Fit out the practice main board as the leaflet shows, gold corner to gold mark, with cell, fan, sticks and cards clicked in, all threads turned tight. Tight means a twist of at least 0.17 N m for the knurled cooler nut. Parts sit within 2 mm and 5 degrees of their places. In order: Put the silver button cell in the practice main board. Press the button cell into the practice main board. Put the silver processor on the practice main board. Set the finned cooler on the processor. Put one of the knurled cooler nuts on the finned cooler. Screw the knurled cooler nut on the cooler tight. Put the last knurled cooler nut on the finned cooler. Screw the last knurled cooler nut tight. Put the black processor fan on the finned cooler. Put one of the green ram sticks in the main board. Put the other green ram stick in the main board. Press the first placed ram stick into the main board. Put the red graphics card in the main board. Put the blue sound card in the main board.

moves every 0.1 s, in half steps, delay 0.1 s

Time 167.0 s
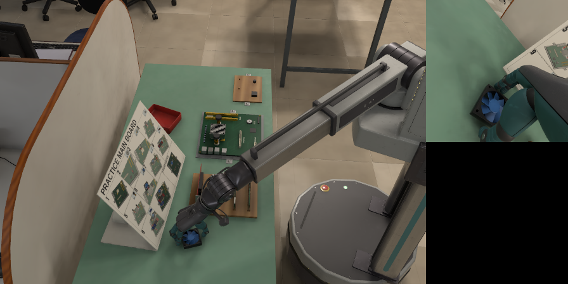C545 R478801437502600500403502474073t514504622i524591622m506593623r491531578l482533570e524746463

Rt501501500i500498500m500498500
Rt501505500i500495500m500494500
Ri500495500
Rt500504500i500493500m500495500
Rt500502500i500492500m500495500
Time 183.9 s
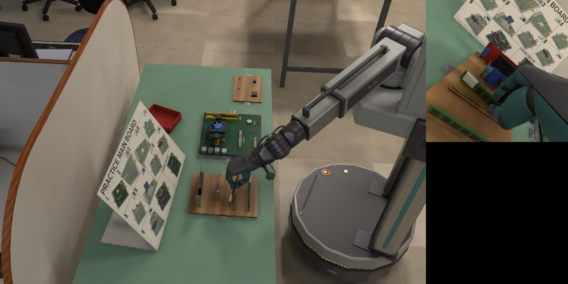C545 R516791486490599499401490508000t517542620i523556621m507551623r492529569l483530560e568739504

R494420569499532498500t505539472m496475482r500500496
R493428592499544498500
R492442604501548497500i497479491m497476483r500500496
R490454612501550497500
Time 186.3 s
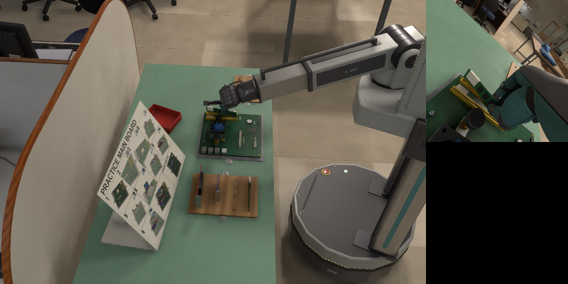C545 R508790581499599511502489599000t517542620i522556621m506551623r492529564l483531556e536739554

R500500500504482503500
R502500499505476502500t501538474
R503500501505476502500
R503500501504478503500
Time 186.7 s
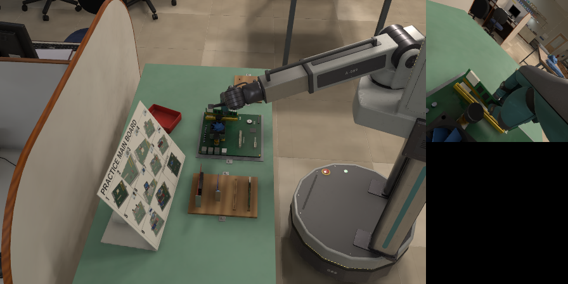C545 R508791581496599514487486598000t517542620i522556621m506551623r492529564l483531556e540740553

R503500501503480501500
R501500502503484501500
hold
hold
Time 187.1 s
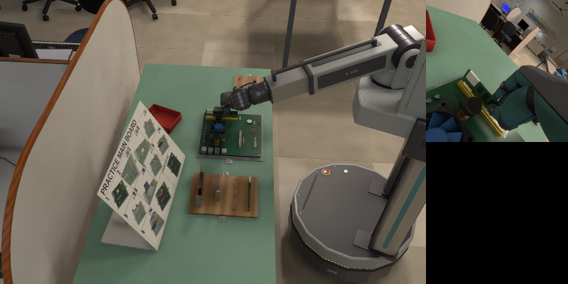C545 R508791581494599516475483595000t517541620i522556621m506551623r492529564l483531556e546741553

R499508503501500502500t500537475
R501514502
R501514502
R499512503
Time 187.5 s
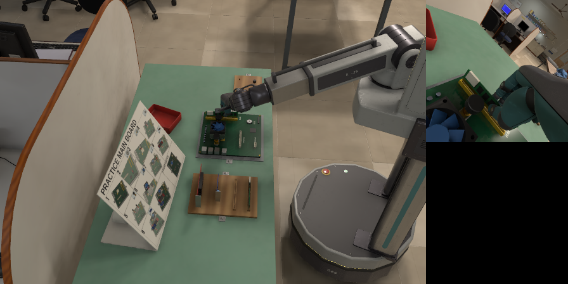C545 R508793581493598516475482595000t516541620i522556621m506551623r492529564l483531556e546742553

R499510503
R499510503
hold
hold
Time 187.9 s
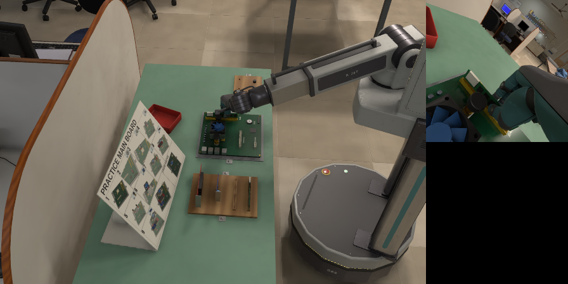C545 R508794581493598516475483595000t516541620i522556621m506551623r492529564l483531556e546744553

R499502503
hold
R499504503
R499508503
R499512503t499537475i497478489
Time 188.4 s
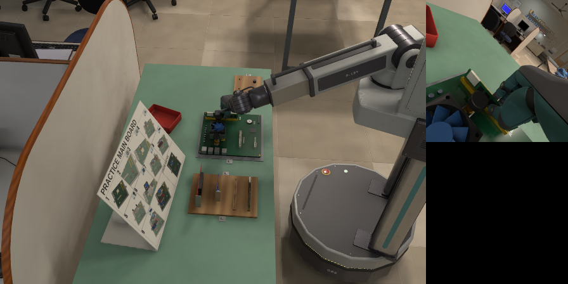C545 R508795581493598516475482595000t516541620i522556621m506551623r492529564l483531556e546745553

R499518503
R499524503
R499528503t507540470i497481492m497476483
R499532503
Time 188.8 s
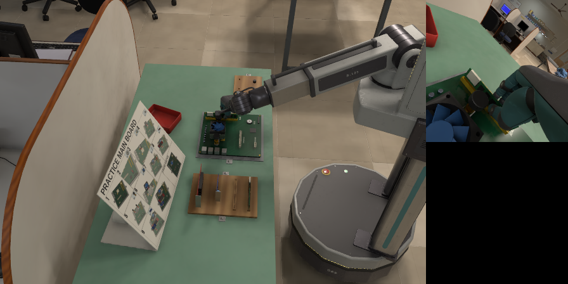C545 R508795581492598517475482595000t516542620i523556621m506551623r492529564l483531556e546745553

R497532504
R495532503
hold
R495528503
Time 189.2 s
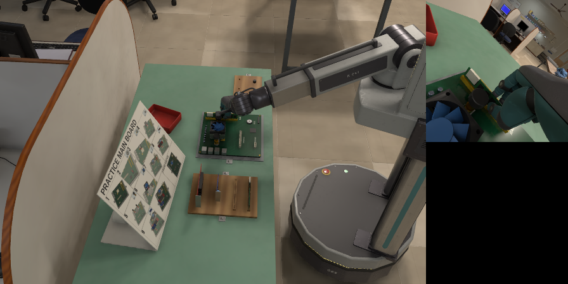C545 R509796581492598517475482595000t519543619i526557622m506551622r492529564l483531556e546746553

R495518503
R495508503
R495500503
R495494503
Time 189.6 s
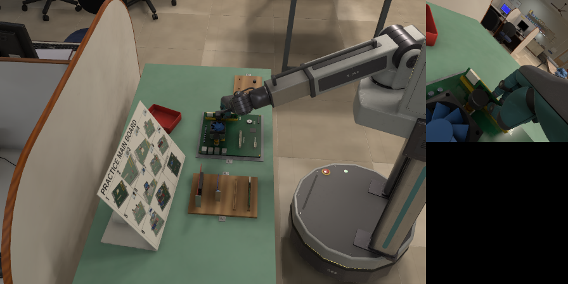C545 R509795581493598516475482595000t519542620i526557622m506551622r492529564l483531556e546746553

R496494502
Ri494481492
hold
hold
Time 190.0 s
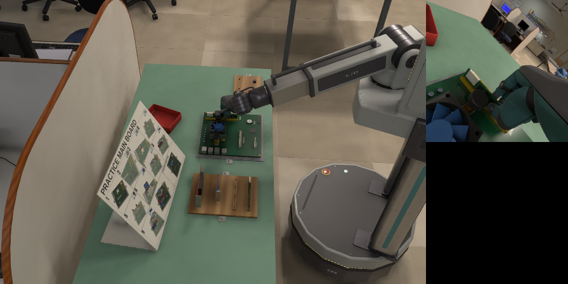C545 R508795581493598516475483595000t518543620i521557621m506551623r492529564l483531556e546745553

Rt503531481i502484494m498481488r500500499
R497494504t501512495i503494499m500493497l500500501
Rt501500500i501501500m500501500r500500499l500500499
Rt500500499i499501500r499500500l501500500
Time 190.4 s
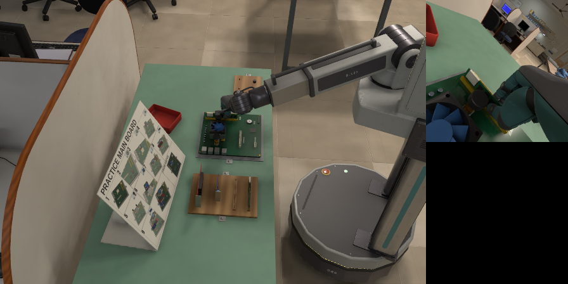C545 R509795581493598516475483595000t518542620i521557621m506551623r492529564l483531557e546745553

Rt500500499i499502500m500501500r499500500l501500500
Rm500501500r500500501l500500501
Rt500499499i500504499m500503499r501500500
Rt499493500i501509500m500509499r500500503l500500502
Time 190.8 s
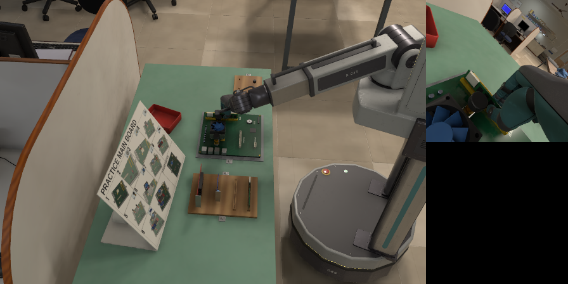C545 R508794581493598516475483595002t518539620i520559622m506553623r492528565l483531556e546744553

Rt497492501i501509501m500511499r500501505l500500509
Ri501507501m500508500r499501505l500500506
Rt498497501i501503501m500503500r500501504l500501509
Ri503500500r500501503l500501506
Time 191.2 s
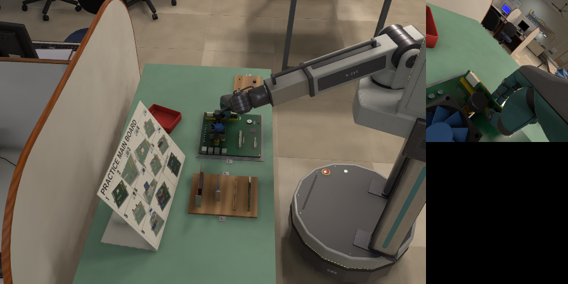C545 R508794581493598516475483595019t516532621i521568623m506564623r492529571l482531563e546744553

R501496502t499500501i503499500r500501503l500501505
R501480502i502498500r499501503l500501504
R500462500500498500500i501497500r499501503
R502456483500492504500i500497500r499501503
